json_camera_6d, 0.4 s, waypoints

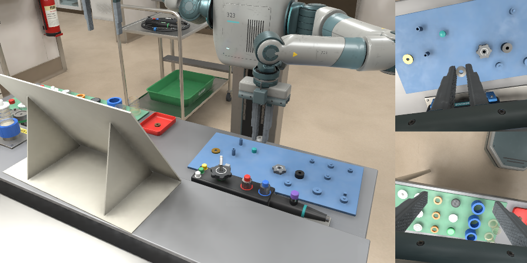R -359 -397 1414, 1 85 52, 89 22 -39, 128. L 178 14 1042, 1 86 51, 88 23 -41, 19. Base. Camera 1520, -1 -86 -52
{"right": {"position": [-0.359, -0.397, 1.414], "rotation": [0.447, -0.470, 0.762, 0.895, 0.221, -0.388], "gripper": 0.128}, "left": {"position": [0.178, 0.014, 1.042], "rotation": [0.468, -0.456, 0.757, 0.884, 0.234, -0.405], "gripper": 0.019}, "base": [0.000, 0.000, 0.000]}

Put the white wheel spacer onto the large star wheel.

{"right": {"position": [-0.360, -0.396, 1.413], "rotation": [0.447, -0.469, 0.762, 0.895, 0.222, -0.388], "gripper": 0.128}, "left": {"position": [0.078, 0.019, 0.927], "rotation": [0.468, -0.461, 0.754, 0.883, 0.234, -0.406], "gripper": 0.000}, "base": [0.000, 0.000, 0.000]}
